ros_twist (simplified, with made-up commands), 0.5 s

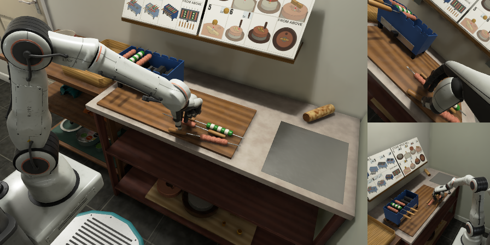R 523 -263 937, 7 1 -100, 98 18 7, 24, tips 21 44 176, 34 89 178, 9 89 178, -14 57 94, -30 56 85. Base. Camera -221 -645 1678, 67 33 -66, 47 -88 3

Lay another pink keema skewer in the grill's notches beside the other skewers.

twist: {linear: {x: -0.003, y: -0.006, z: -0.091}, angular: {x: 0.01, y: 0.02, z: 0.01}}
gripper: {position: 0.024}
thumb: {thumb_x: 0.000, thumb_y: 0.000, thumb_z: 0.000}
index: {index_x: 0.000, index_y: 0.000, index_z: 0.000}
middle: {middle_x: 0.000, middle_y: 0.000, middle_z: 0.000}
ring: {ring_x: 0.000, ring_y: 0.000, ring_z: 0.000}
little: {little_x: 0.000, little_y: 0.000, little_z: 0.000}
cmd_vel: {linear: {x: 0.000, y: 0.000}, angular: {z: 0.000}}
